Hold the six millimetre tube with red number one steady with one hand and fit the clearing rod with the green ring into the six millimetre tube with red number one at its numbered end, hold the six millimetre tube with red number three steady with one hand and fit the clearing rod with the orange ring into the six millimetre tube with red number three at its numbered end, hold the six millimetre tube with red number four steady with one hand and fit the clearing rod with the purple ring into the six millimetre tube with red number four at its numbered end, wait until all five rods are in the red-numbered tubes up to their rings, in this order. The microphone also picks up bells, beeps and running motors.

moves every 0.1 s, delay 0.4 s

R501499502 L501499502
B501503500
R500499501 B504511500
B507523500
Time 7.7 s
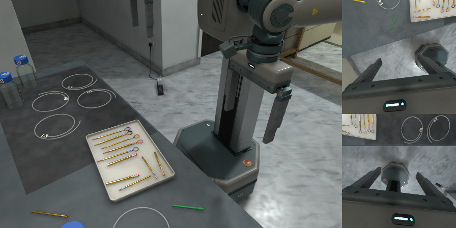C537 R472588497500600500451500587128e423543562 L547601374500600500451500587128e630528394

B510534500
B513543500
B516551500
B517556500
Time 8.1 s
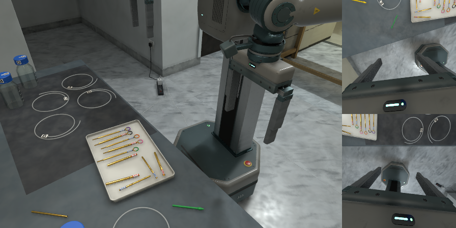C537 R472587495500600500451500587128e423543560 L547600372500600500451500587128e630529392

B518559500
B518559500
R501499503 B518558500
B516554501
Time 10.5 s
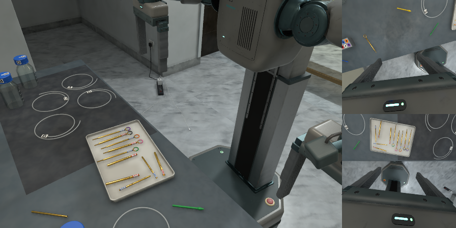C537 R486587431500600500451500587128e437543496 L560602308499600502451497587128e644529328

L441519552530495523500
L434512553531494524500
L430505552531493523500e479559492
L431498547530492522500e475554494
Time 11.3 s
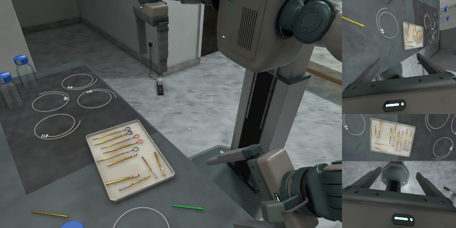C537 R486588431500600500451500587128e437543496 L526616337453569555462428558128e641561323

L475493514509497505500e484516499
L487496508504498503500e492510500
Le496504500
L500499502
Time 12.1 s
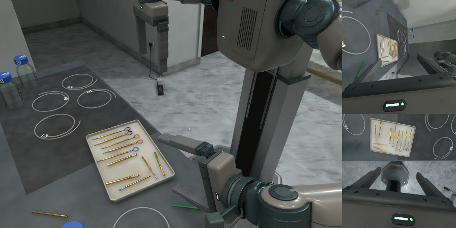C537 R486588431500600500451500587128e437543496 L499612352435534568476406525128e627580321

R493515492500500500460e500498501 L501504502500500500460
R486526484500501500460e500491503 L500507502500500500460
R480536478500501500460e500500499 L500510502500500500460
R476543474499501500460e500513495 L500512501500500500471
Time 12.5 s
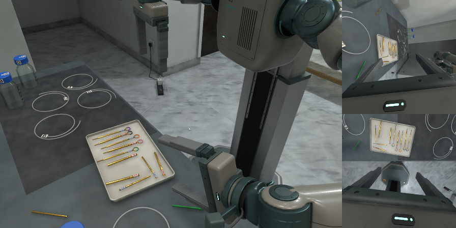C537 R486588431500600500451500587111e437543496 L500612352435534568476406525105e627579321

R475546473499501500469 L501515501
R474547472 L501518501
R475547472499501501500 L501520502
R475547472499501501500 L501519502
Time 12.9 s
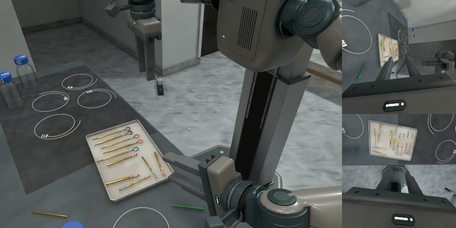C537 R481598424500600501452499588033e437541496 L500615352435534568476406524030e627581321

R475547471499501501500 L501517502
R475547471499501501500 L500515502
R475547471499501501500 L500512501
R477548474 L500509501
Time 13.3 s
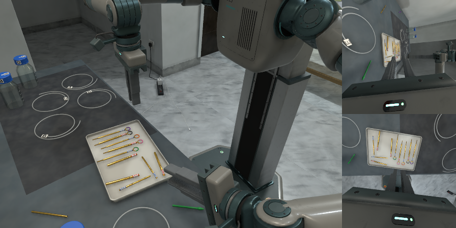C537 R471615413501600501453500588016e437551492 L500622352435534568476406524023e626584322

R479548476 L501507501
R486544483 L501504502
R492536491
R498523497
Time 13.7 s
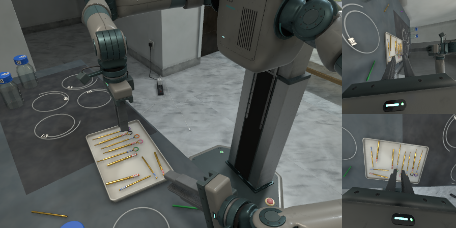C537 R462632403501600501454499589016e440561485 L500628352435534568476406524023e626587323

hold
R501502501
hold
hold
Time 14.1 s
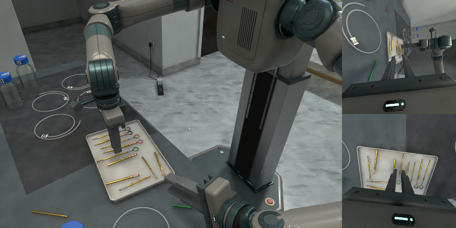C537 R457648397500600501454499589016e443571480 L500630352435534568476406524023e626588323

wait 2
R501498502 L501498502
hold
L501498502
hold
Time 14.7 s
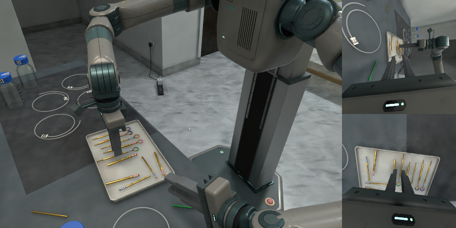C537 R457649397500600500454500589016e444572480 L500630352435534568476406524023e626588323

hold
R500499502
R499500504500501500500
R498502505
R497503506
R498504504
R500504503
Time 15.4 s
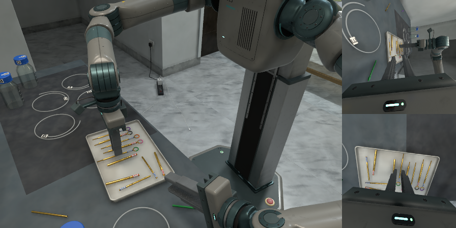C537 R457649397500600500454500589016e443572480 L500629352435534568476406524023e626588323

R501505501
R501505501
R500505501
R500505501
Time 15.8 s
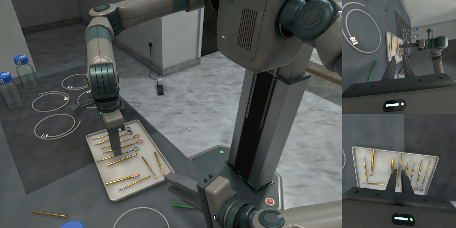C537 R456650398500600500455500589016e443573482 L500629352435534568476406524023e626588323

R500505501
R501505501499500500500
R501505502
R501506502
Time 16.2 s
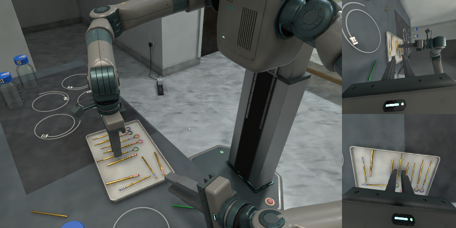C537 R456652398500600500455500589016e443574482 L500629352435534568476406524023e626588323

R500506501
R500505501
R500499501
hold
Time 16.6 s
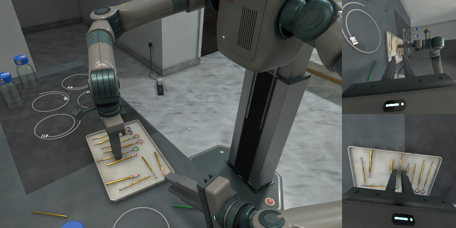C537 R456654398500600500455500589016e443575482 L500629352435534568476406524023e626588323

hold
hold
hold
hold
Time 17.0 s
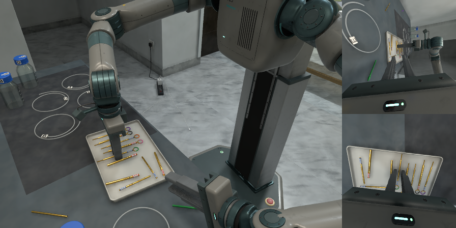C537 R456655398500600500455500589016e444576482 L500629352435534568476406524023e626588323

hold
R501498501
hold
R501498501500500500484
hold
R500499501
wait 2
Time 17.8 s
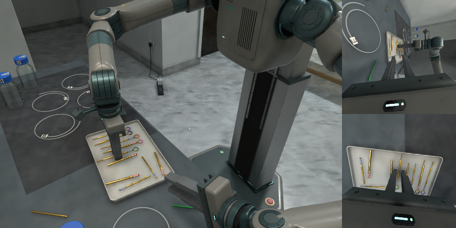C537 R456655398500600500455500589016e443576482 L500629352435534568476406524023e626588323

hold
R501492501
R501483501500501500500
R505470496500504499500
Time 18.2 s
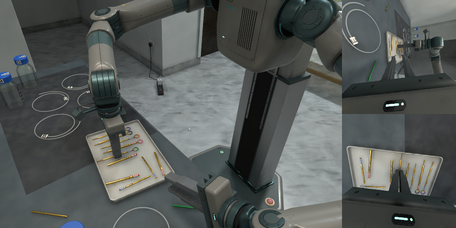C537 R456655398500600500455500589004e443576482 L500629352435534568476406524023e626588323

R510464491501509497500
R517468485502521494500
R521480481503532491500
R523489480502539490500
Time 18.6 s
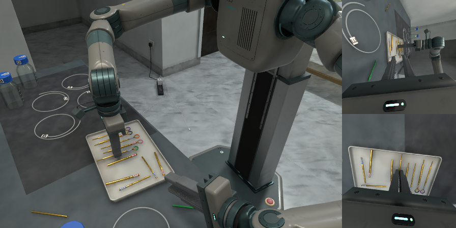C537 R456653398500600500455500590004e443574482 L500629352435534568476406524023e626588323

R522493480500541489500
R521494481498541489500
R520494480497542488500
R519494478496542489500
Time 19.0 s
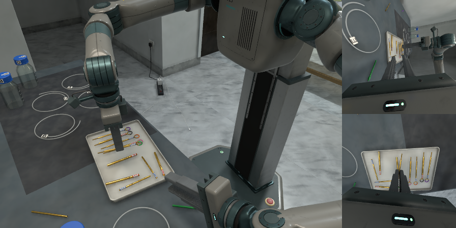C537 R461642393507600501477500597004e445570477 L500629352435534568476406524023e626588323

R521494476495541490500
R525494472494535492500
R528493468494527494500
R526494471496516496500
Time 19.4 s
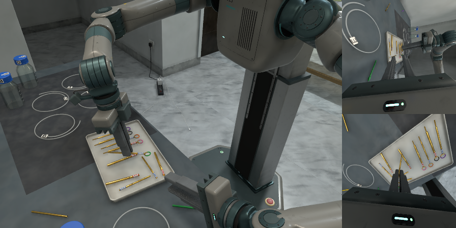C537 R469640386519598494528500596004e447573474 L500629352435534568476406524023e626588323

R521497478
R513498488
hold
R501499500
